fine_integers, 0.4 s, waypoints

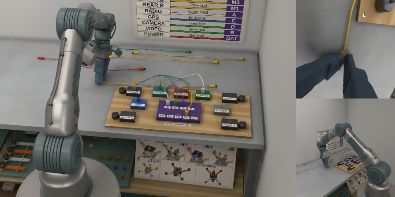R 549 -196 794, -32 22 -92, -76 52 38, 6. Base. Camera -950 -65 1964, 74 -17 -65, -24 -97 -3
54897,-19577,79429,13547,-25771,-5134,602,0,0,0

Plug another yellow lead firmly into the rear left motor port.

55306,-19785,79285,13581,-25712,-5163,842,-7,-2,-3
